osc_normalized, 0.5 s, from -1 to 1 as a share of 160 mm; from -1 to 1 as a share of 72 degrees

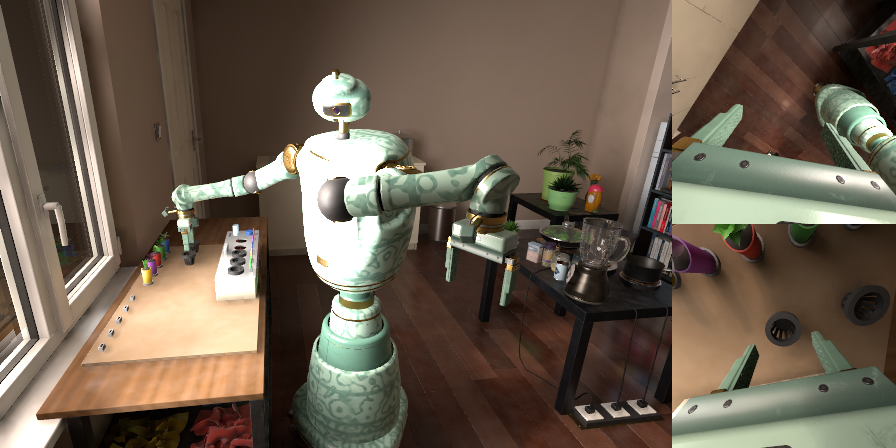R 345 -669 103, 0 1 -100, -53 -85 -1, 75. L 213 580 392, 0 0 -100, 0 -100 0, 110. Base. Camera 878 970 772, -59 -73 -33, -78 62 1

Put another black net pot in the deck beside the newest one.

[0.017, -0.023, -0.071, 0.001, -0.002, 0.012, -0.36, 0.000, 0.000, 0.000, 0.000, 0.000, 0.000, -1.00, 0.000, 0.000, 0.000]
